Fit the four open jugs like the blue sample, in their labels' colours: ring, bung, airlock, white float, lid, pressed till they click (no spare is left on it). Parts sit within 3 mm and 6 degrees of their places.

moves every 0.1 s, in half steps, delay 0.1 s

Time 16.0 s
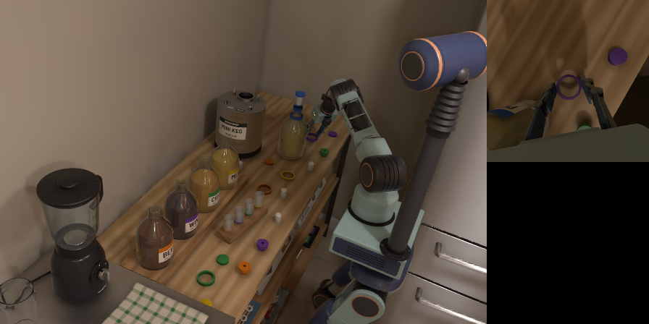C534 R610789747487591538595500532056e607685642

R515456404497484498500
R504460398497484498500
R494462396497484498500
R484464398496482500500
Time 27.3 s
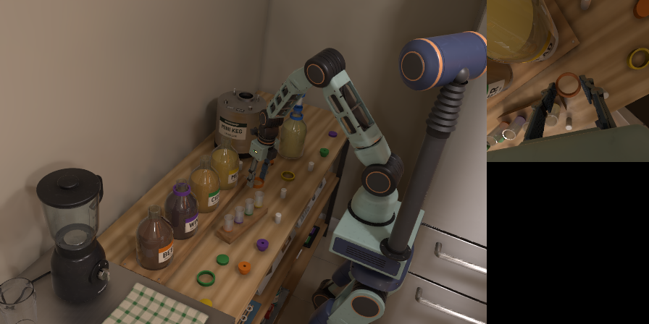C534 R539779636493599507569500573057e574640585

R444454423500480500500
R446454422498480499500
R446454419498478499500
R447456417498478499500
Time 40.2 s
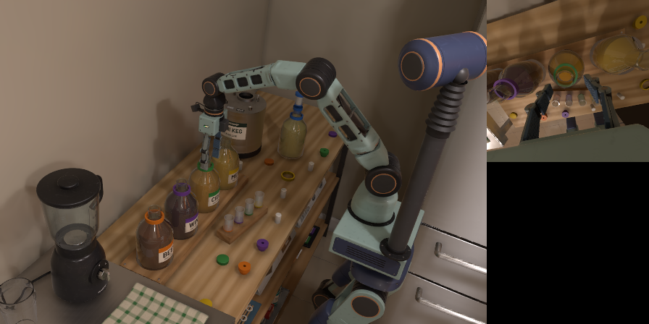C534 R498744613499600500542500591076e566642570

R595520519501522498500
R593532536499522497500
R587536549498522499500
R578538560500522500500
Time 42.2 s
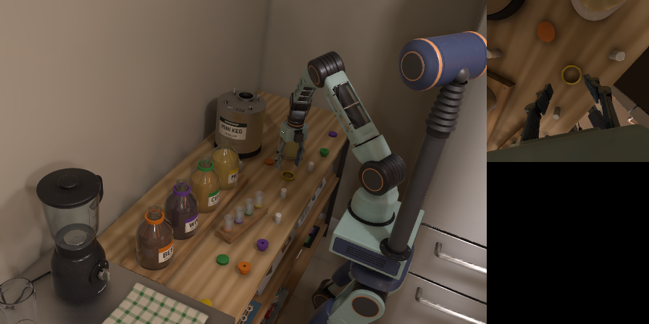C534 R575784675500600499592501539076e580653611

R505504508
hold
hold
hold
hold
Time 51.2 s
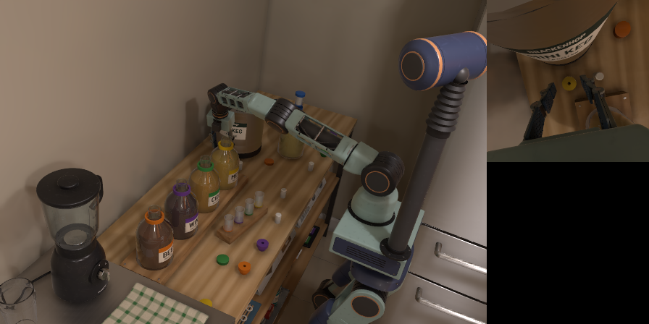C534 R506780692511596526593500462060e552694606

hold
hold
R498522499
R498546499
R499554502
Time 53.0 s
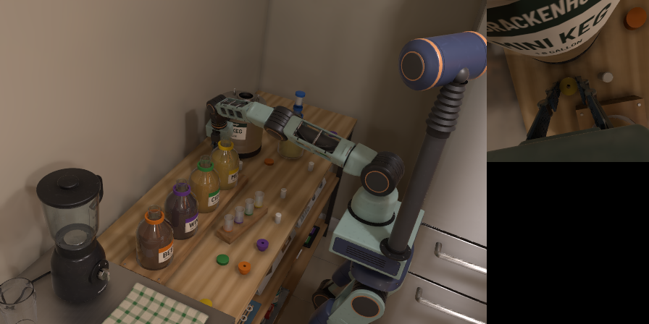C534 R506791692511596526593500462040e552702608

R501422479499484502500
R501406466497472501500
R503398455498468499500e502392445
R504400454498466499500e509402445
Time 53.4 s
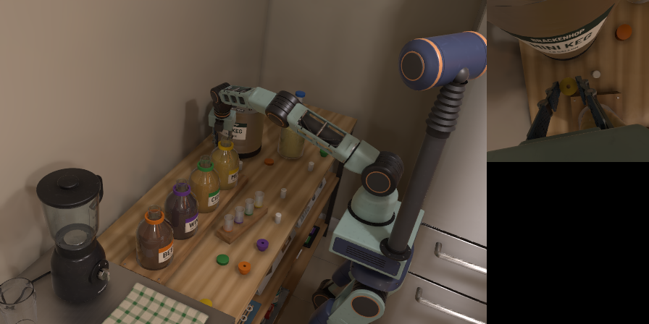C534 R506774687506596526597501476040e551685601

R503400455498466499500
R505398456498466499500
R503400455498466499500
R504402454498466499500
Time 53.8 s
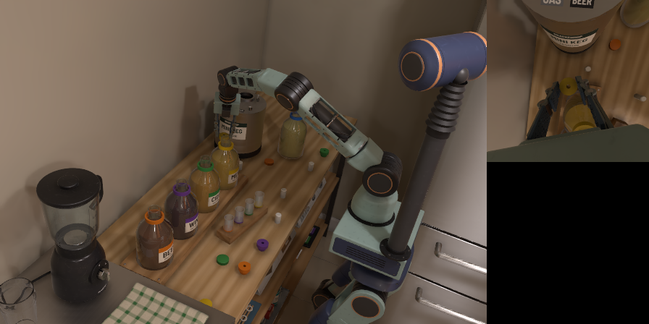C534 R507752677499596526600501501040e555663590

R504406446501466498500
R505414436501466498500
R505434424501468498500
R506454420502472501500
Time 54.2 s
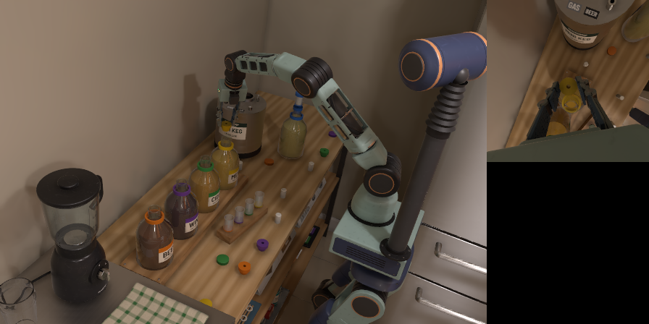C534 R508733664492596526596500527040e564647580

R505478436500484500500
R504492454
R501502475
R500502488
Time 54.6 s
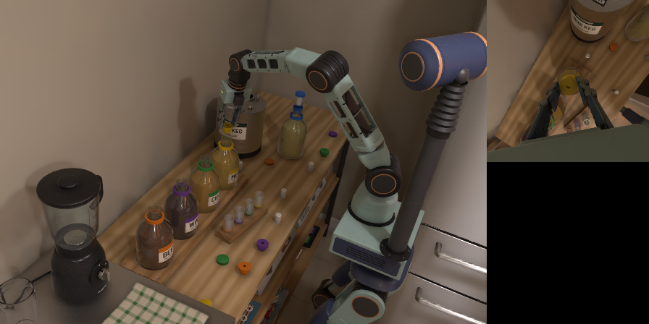C534 R509728651490596526593500537040e573637571

hold
hold
hold
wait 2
R501516503
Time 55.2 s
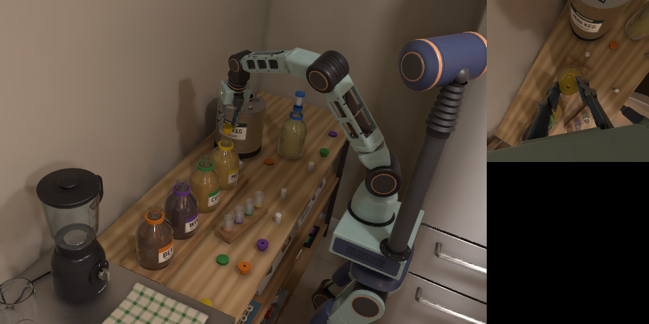C534 R509729651490596525593500536040e573637570

R501530503
R499534502
R499528502
R500528500
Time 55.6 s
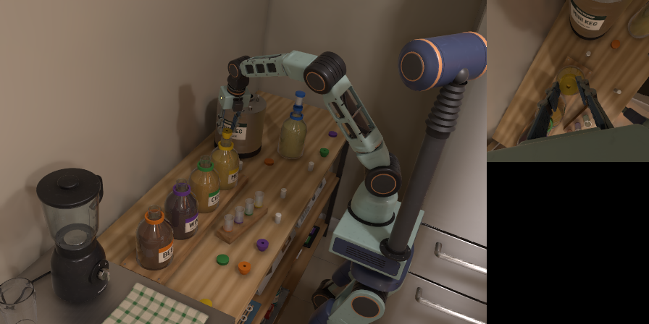C534 R509734651490596525593500537040e571638571

R500530500
R500532500
R501532498
R500534500
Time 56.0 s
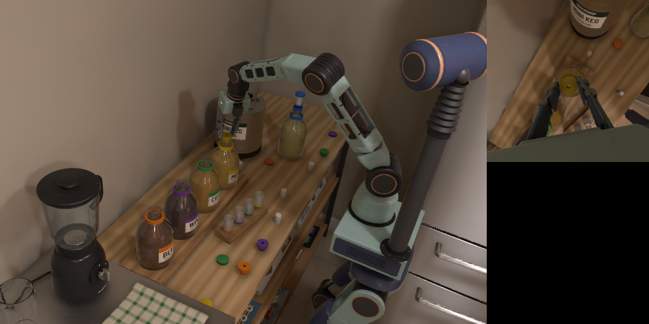C534 R509738651489596526593501537040e570639572

R500534500
hold
hold
R500516500
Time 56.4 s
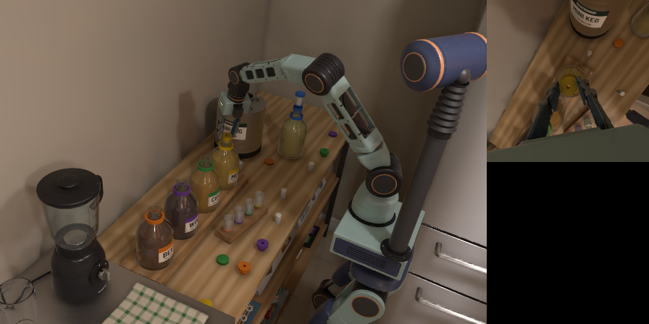C534 R509739651489596526593501536040e570639572

R500506500
R500502500
R500500500499500497520
R500498500
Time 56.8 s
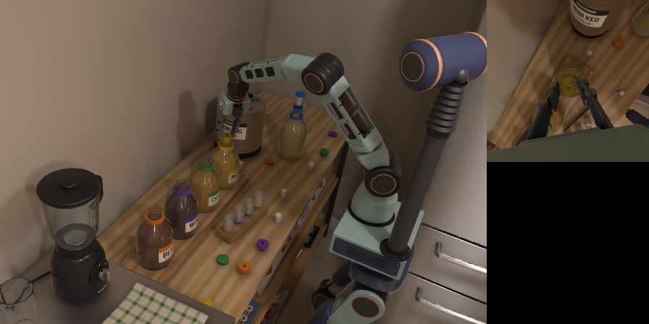C534 R509739651490596526593500536040e570639572

hold
hold
hold
hold
R505480499e506492490
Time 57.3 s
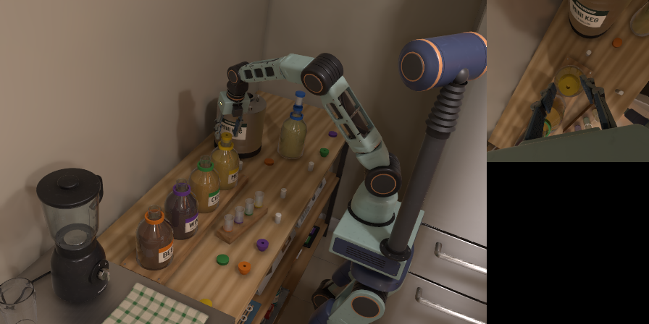C534 R509739651491596525593500536060e570640572

R515462502
R539460513499502502500
R562474529496504500500
R581490543494506499500
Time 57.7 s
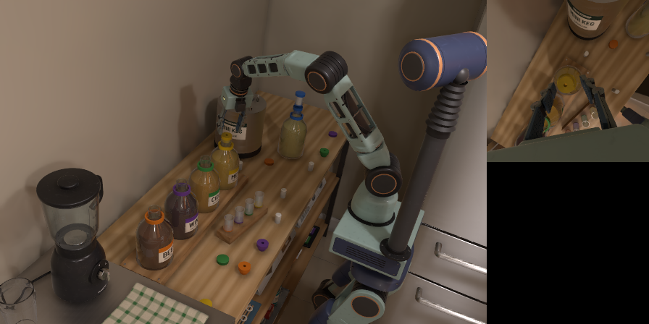C534 R513733652490596525593500536060e573637571

R590506548493508500500
R593520550493508500500
R592528552494508499500
R592534549494508499500
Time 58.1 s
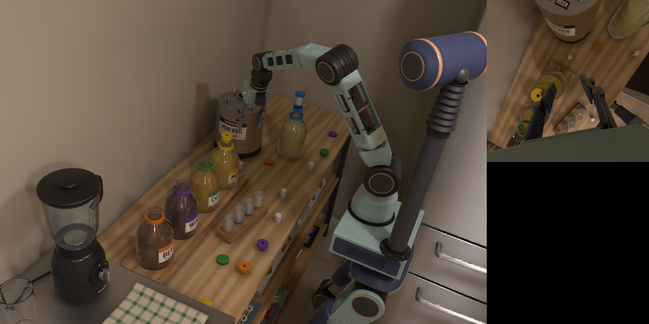C534 R532733662491597521595502531060e580633577

R590536548494508499500
R591540547492508498500
R590542548492508498500
R588544547494508499500
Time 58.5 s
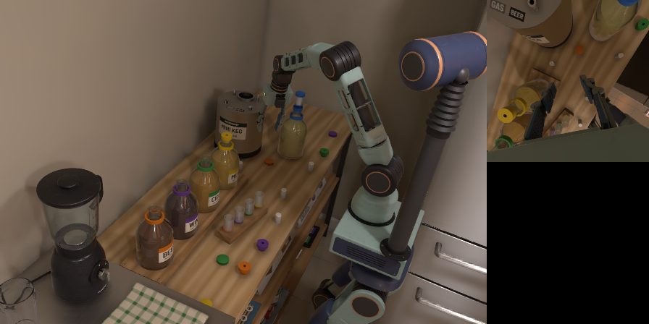C534 R552741672493598516597503525060e583635587

R587544545497508498500
R589546546495508497500
R586546546494508499500e506530557
R587546549494508499500
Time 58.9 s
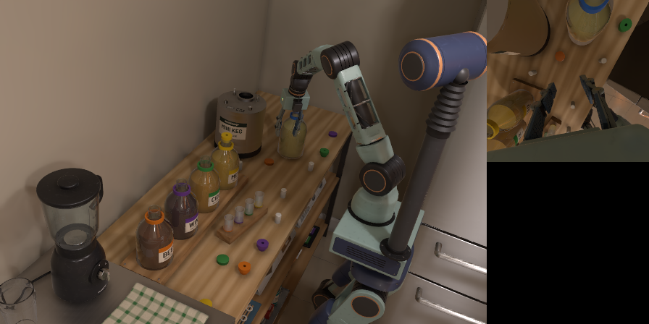C534 R571751682495599512598502519060e586639598

R586546551494508499500
R585546553495510497500
R584546554495510497500
R580544557497508498500
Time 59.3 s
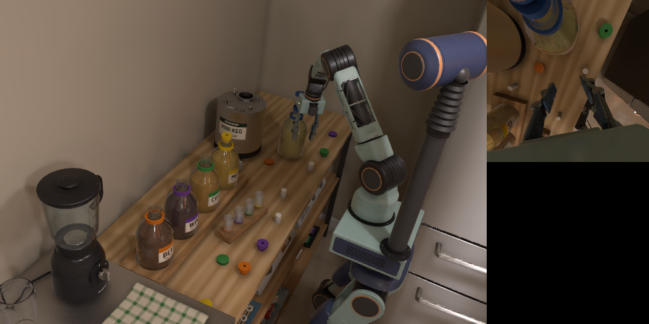C534 R590761693497600507599502513060e589647612

R580544561496508500500
R577544566494508499500
R572544570495508497500
R564542573497506498500
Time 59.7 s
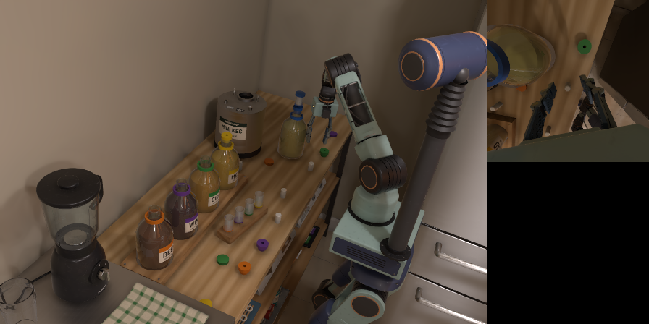C534 R607771706499600502600501507060e596661628

R554538569500504500500
R538530553
R523520537
R510510522
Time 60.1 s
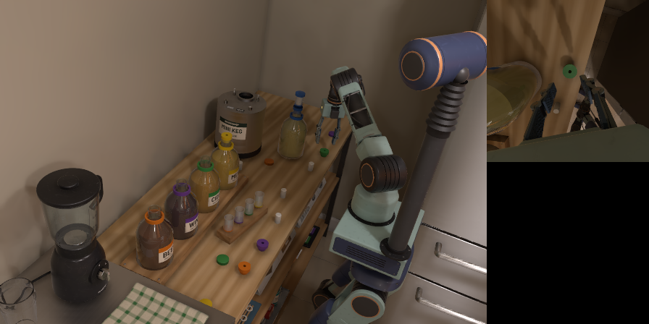C534 R619779720500600499600500503060e606677639

R505504512
hold
hold
hold
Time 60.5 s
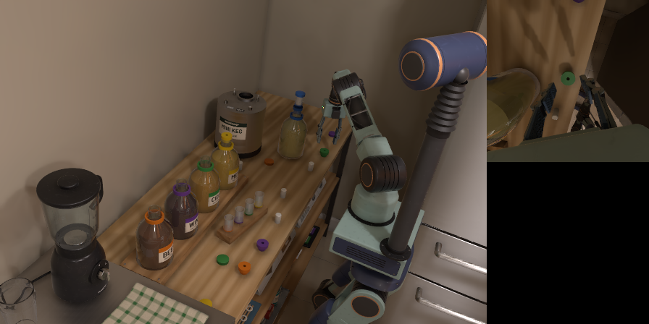C534 R621780723500600500600500503060e608681641

hold
hold
R499524497
R500546496
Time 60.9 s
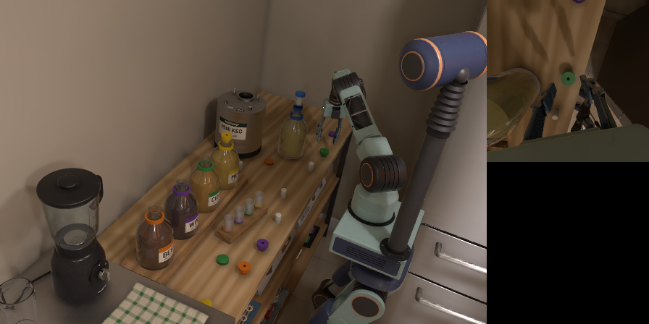C534 R621781723500600501600500504060e608681641

R499556497498500499500
R500546500
R500532500
R500514500500500500472
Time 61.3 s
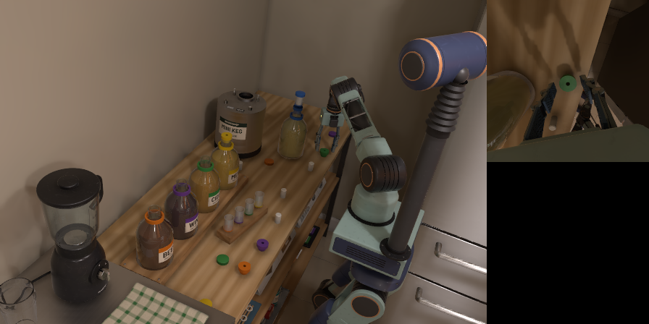C534 R621792722500600500600500504060e608686643

R500504500
hold
hold
hold
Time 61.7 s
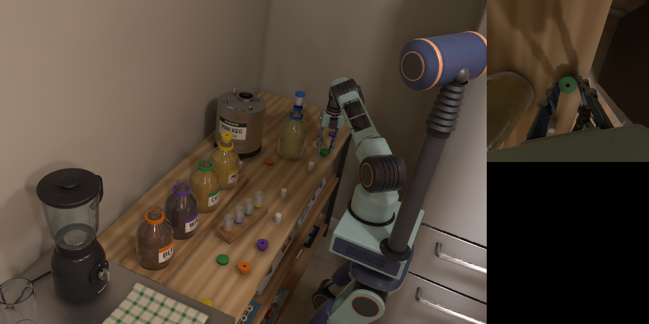C534 R621793723500600500600500504040e608688643

hold
R494482494
R486462485
R466448466500492500500e463436469
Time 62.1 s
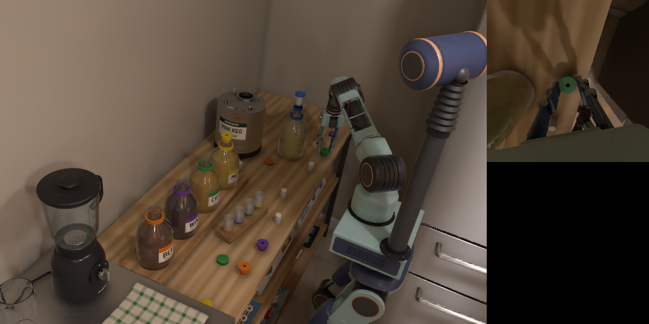C534 R620790722500600500600500504040e607686643

R450448447500484500500e450424459
R436452435500480500500
R433456428498478499500
R431460429498478499500
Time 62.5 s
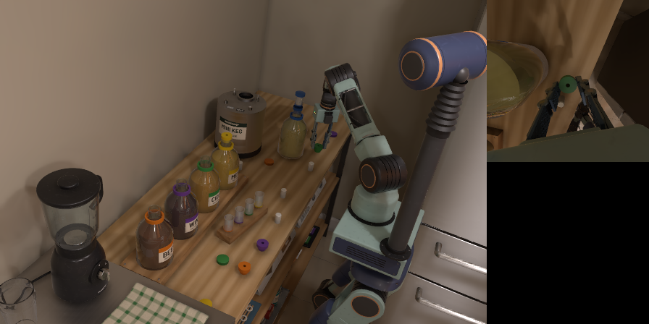C534 R609780710500600501599500515040e598670634

R428462430498478499500
R425464430498478499500
R427464431498480499500
R424464432497478501500
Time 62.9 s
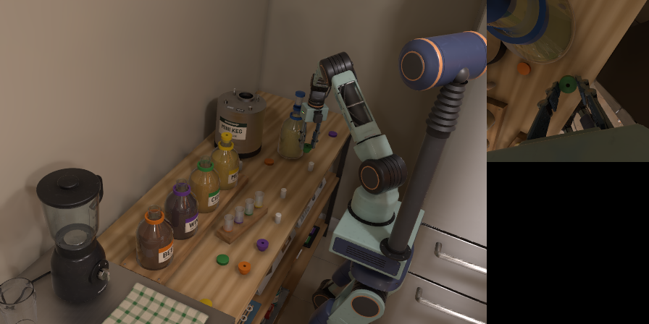C534 R593771695500600501595499531040e590656622

R424464432497478501500
R424466436498480499500
R424464436498480499500
R421464437498478499500e480472444
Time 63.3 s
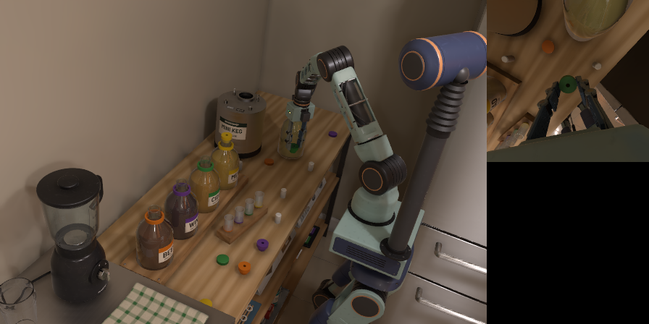C534 R576764681500600501589499546040e585646609

R423464438500478500500e481476445
R420462439499480502500
R422462440497480501500
R420462439498478499500
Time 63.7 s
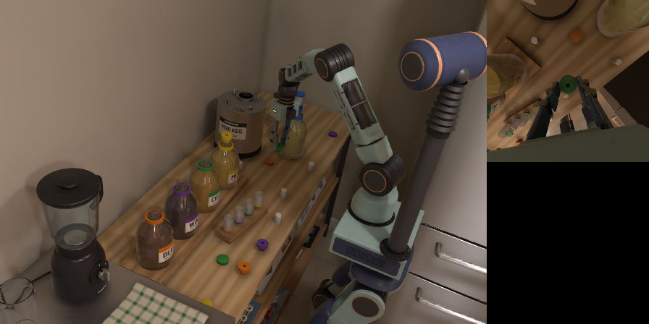C534 R559756667500600500581500559040e582640597

R420464439500478500500
R420462439500478500500
R422462440499480502500
R422464440499480502500
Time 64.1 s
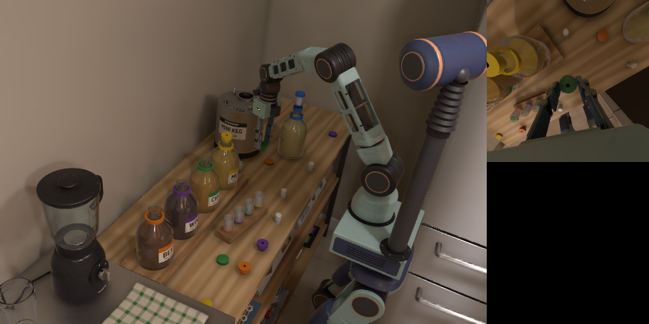C534 R542747654501600501570499572040e580637587

R422464440498478499500
R423466438498478499500
R421468437500480500500
R420468434499480502500
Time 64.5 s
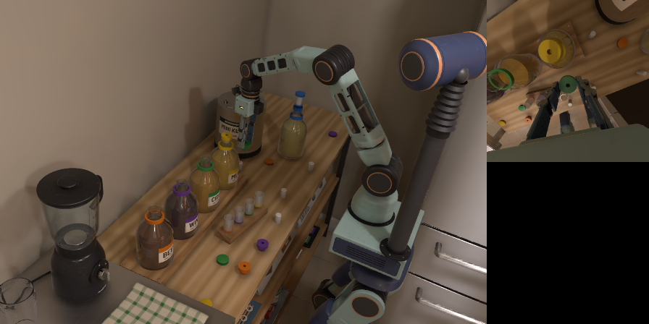C534 R524740641501600500558500582040e578636581

R422470435499478502500
R419472436499478502500e473512475
R421476437500480500500
R425478437500486500500
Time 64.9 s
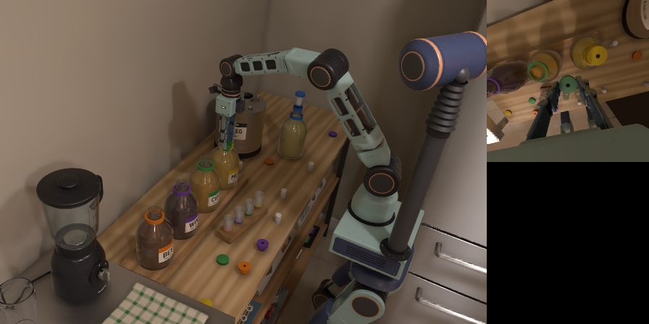C534 R507733627500600500544500590040e574637575

R433482444
R448488458
R463494471
R480498486
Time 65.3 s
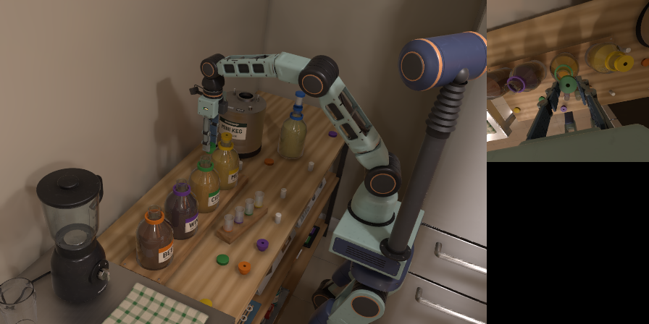C534 R494730616501600500540499592040e567641572

R493500496
hold
R500498500
hold
hold
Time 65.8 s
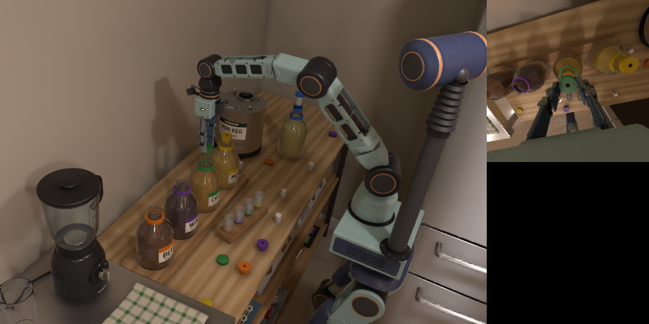C534 R492730615500600500540500592040e566642571

hold
R500514500
R500528500
R500532500
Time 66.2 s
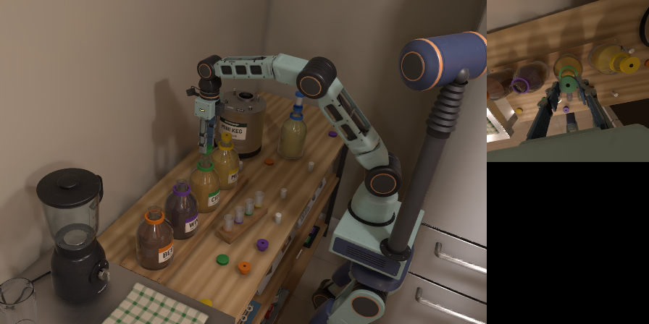C534 R492731615500600500540500592040e566642571

R500528500
R500530500
R500532500
R500534500
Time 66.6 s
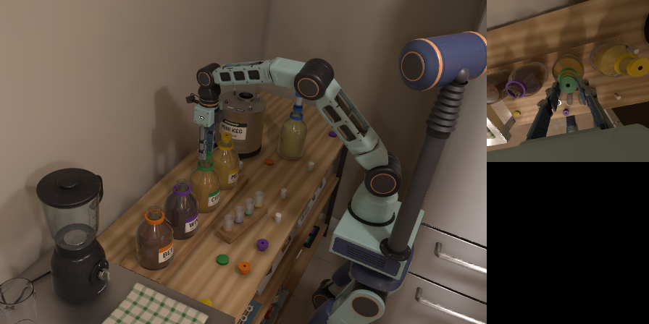C534 R492738615500600500540500592040e565644572

R500530500
R500530500
hold
hold
R500518500
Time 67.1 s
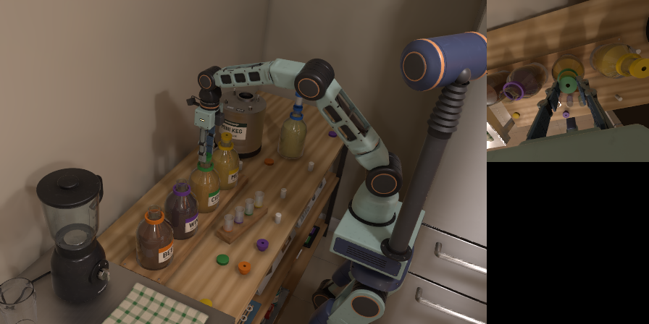C534 R492739615499600501540500592040e564644572

R500508500
R500502500
R500500500498500499520
hold
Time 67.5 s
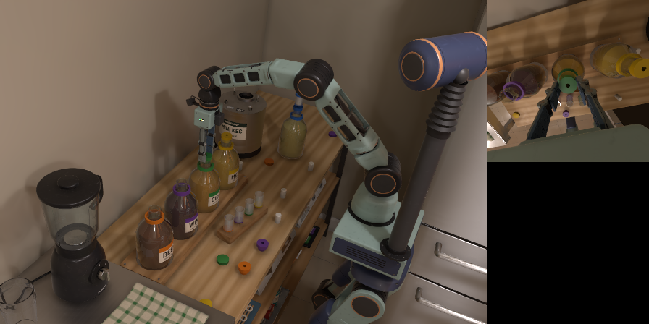C534 R492739615500600500540500592040e564644572

hold
R500498500
hold
hold
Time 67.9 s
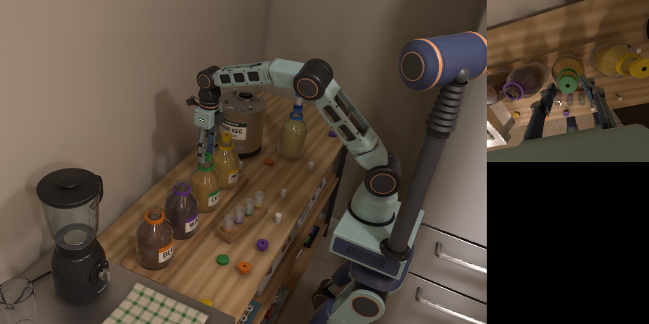C534 R492739615500600500540500592060e564644572

hold
hold
R506484497
R516470493
R537476480502496501500
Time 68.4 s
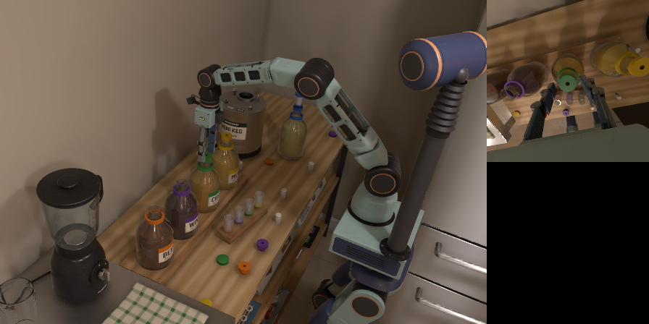C534 R493737614500600500540500592060e565643572

R562496467501492498500
R576520454501490498500
R581540446500490500500
R577554441500490500500
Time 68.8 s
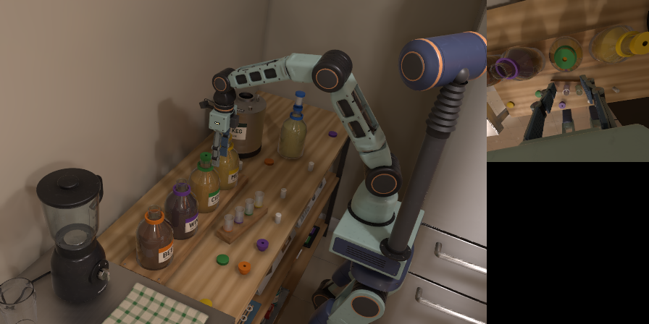C534 R506738607500600501535500594060e575635567

R569562438498488499500
R562568439499488497500
R560572438499488497500
R559572435500488500500
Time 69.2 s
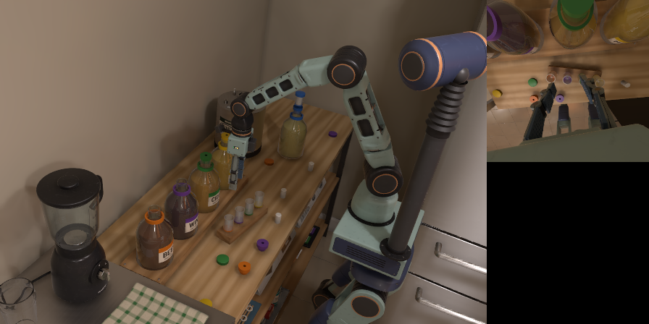C534 R521752593500600500526500596060e583629563

R558570437500488500500
R560570438498488499500e495502481
R562568439498490499500
R562564442500490500500
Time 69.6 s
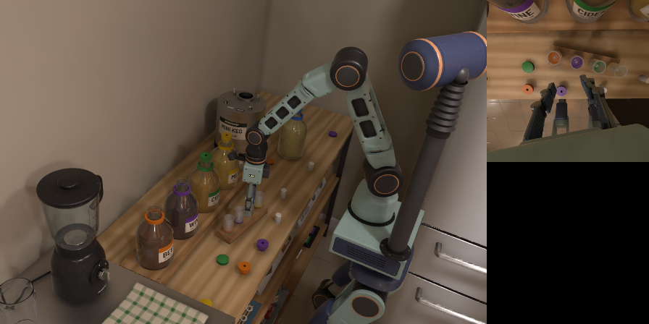C534 R533768579500600500518500598060e584628559

R560558445500490500500
R546546457
R529532471
R515516483
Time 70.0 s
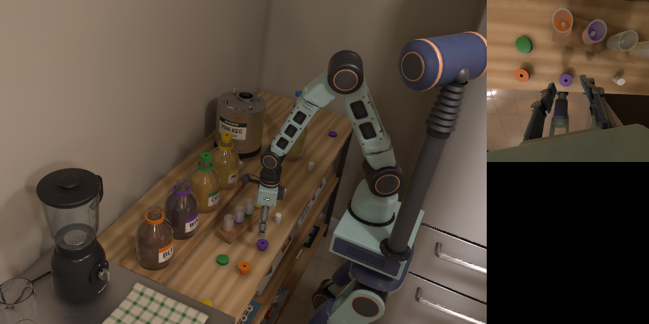C534 R545779569500600500512500599060e581630557

R507506492
hold
hold
hold
hold
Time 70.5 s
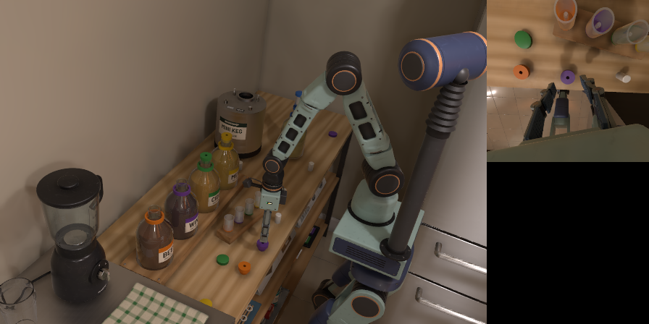C534 R546781567500600500513500599060e580630556

hold
R498524499
R497548501
R499556502
R500546500
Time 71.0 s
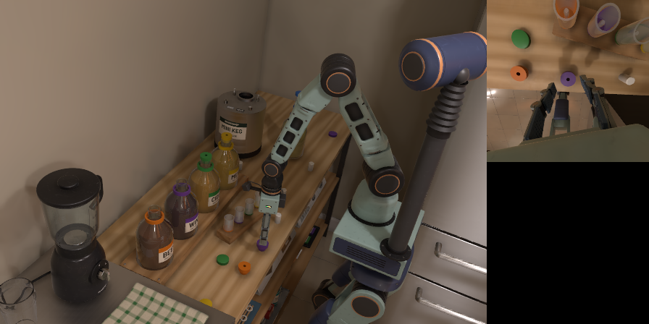C534 R546786567500600500512500599060e575634557

R501530498
R498514499500500500472
R499504502
R500502500
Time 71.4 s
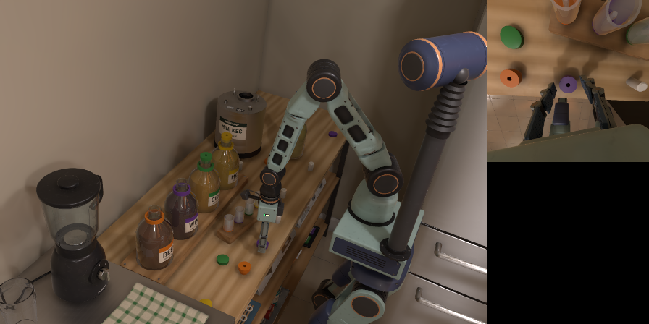C534 R546793567500600500512500599058e569639559

hold
hold
hold
R497480501
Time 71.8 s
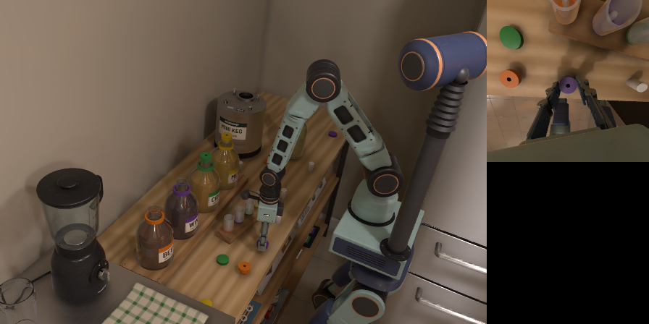C534 R546793567500600500513500599039e569639559

R489456503500500500504
R469434505
R447424508
R434422510
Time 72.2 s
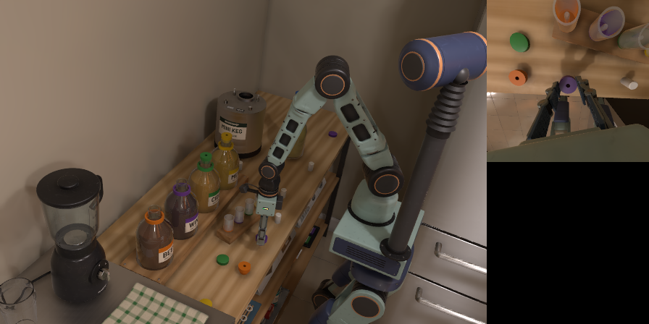C534 R543785568500600500513500599039e575634557

R428426511
R425430514
R421430512
R424428511
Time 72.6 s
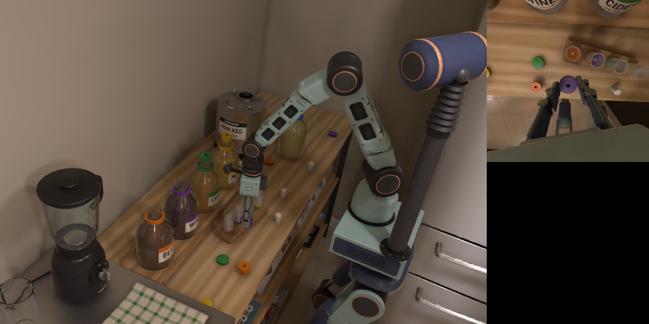C534 R527768570500600500513500599039e581630555

R426428512500502500500
R426426512
R426428512
R423428513
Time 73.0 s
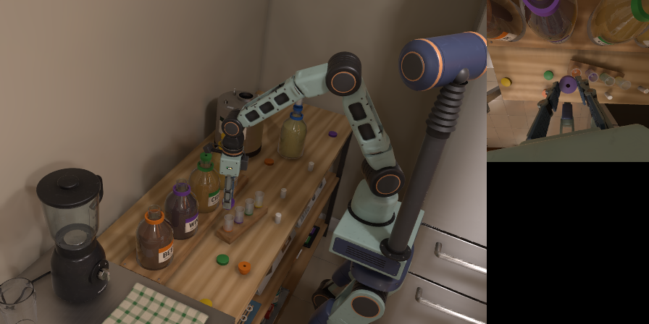C534 R511752573501600500513500599039e580631555

R423434513
R418438512
R414444512
R414458512
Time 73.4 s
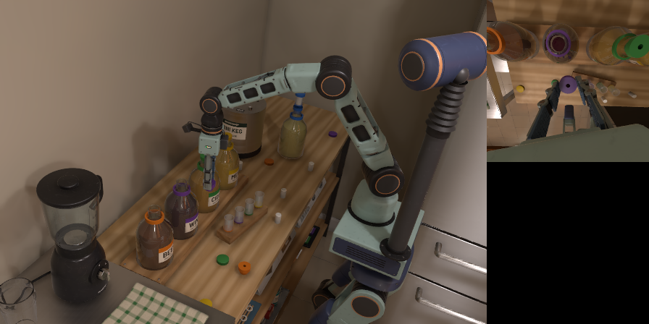C534 R494737576501600500514500599039e573635556

R418472512
R436486511499502502500
R456498507
R477500503
